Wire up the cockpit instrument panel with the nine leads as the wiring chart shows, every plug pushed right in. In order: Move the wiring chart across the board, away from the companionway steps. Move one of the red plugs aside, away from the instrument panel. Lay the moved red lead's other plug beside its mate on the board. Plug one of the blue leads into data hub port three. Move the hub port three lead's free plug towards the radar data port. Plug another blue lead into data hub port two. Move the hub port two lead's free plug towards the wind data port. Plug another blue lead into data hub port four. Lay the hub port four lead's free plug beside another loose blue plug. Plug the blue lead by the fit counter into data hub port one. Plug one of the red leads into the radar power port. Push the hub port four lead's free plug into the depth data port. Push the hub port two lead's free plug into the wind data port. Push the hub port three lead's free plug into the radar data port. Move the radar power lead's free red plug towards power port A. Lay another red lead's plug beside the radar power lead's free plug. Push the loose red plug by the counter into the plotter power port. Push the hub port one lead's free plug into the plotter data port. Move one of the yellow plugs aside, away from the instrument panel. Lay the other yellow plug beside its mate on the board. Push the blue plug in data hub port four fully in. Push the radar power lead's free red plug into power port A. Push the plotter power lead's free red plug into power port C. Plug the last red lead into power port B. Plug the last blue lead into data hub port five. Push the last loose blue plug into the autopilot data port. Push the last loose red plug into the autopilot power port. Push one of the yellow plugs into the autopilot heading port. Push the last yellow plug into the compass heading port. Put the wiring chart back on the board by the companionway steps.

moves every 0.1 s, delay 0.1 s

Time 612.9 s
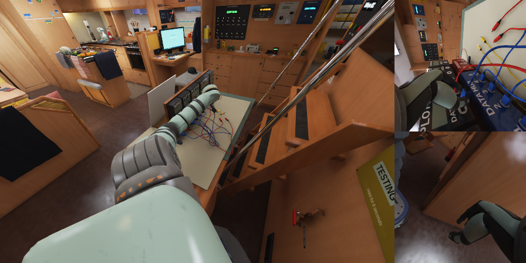C543 R566720168500600500579500561013t513522605i513557605m506537562e518613131 L502611434441573533453502412002t512470604i513449604m506462553e467593348 E562542

L495497502492504490500e492493503
L494496503490504488500e491491503
L494495503491504489500i501507498m500500501
L496496501494503492500t501495499i500506499
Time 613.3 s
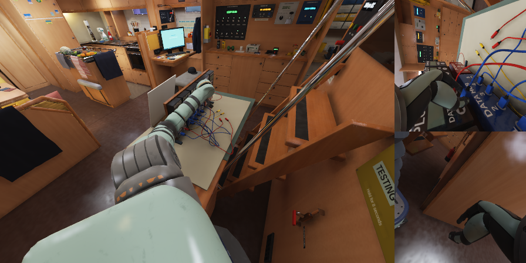C543 R566720168500600500579500561013t513522605i513557605m506537562e518613131 L501611435453584527449498414002t513470604i513449604m506462553e464591349 E562542

L498497500497501496500
hold
L501498499500500499500t501494498i501506498
hold
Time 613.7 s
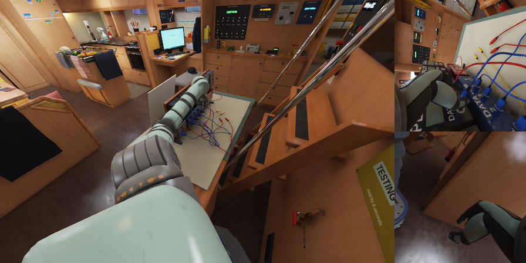C543 R566720168500600500579500561013t513522605i513557605m506537562e518613131 L500611435460589522446497416003t513471604i513449605m506462553e463590349 E562542

L500498499500500500500
hold
hold
hold
